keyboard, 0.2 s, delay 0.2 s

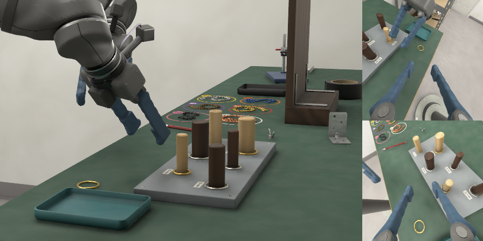R -63 243 1051, 35 75 56, 78 10 -62, 55. L -164 207 1172, -7 65 -75, -99 -12 -1, 50. Camera 332, 0 21 98, 100 0 0

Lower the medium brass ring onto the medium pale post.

R> a37 f12 s14 i2 q6 l1 L> f1 s6
